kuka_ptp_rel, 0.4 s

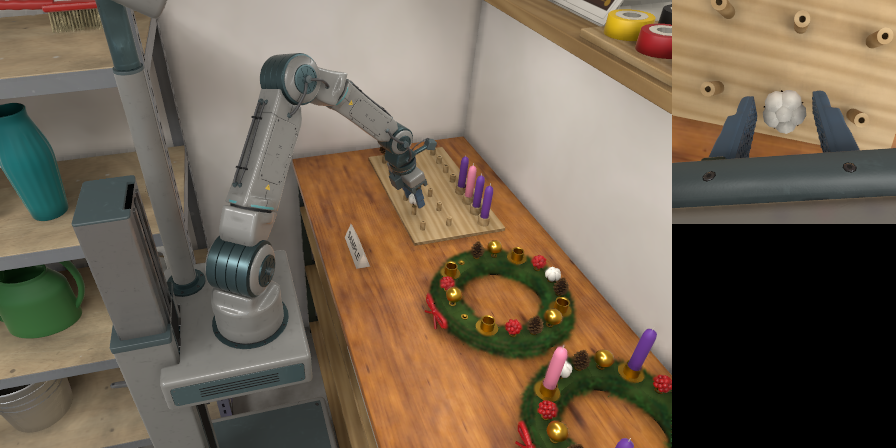R joints -56 36 -28 103 21 26 3, 548 314 66, 33 9 -94, 27 -96 0, 46. Torso joints 505. Base. Camera 85 -814 909, 16 78 -61, 97 -22 -2

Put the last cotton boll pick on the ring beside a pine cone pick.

PTP_REL {A1 0.17, A2 0.41, A3 0.17, A4 -0.34, A5 0.09, A6 0.00, A7 0.00}
GRIP(28.7)
